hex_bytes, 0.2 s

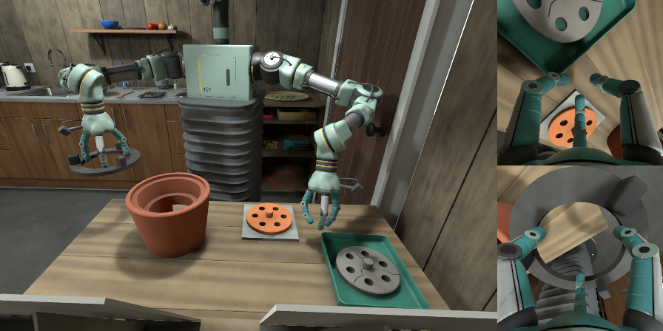R -459 338 732, -1 100 -1, -42 0 91, 113, tips 0 -64 147, 56 31 149, -56 33 149. L 210 461 570, -8 93 -35, -16 -36 -92, 37, tips 0 26 147, 23 -13 146, -23 -14 146. Base. Camera 557, 0 44 90, 100 -1 0

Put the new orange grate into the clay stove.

8008008008008008000008008027F380080080080080080066673E7C77D97619A7BCD800800800800800800800800800800800800
